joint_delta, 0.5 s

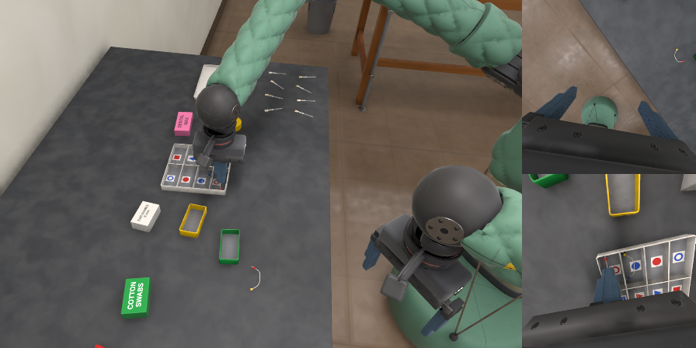R joints -55 133 40 92 114 -68 -24, 841 -421 29, 0 0 -100, 81 -59 0, 0. L joints 104 30 -89 95 102 -97 66, 789 44 186, 0 0 -100, 0 -100 0, 110. Torso joints 520. Camera 1123 148 721, -39 -56 -73, -84 53 4

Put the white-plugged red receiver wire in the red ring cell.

R489503501485501504490500
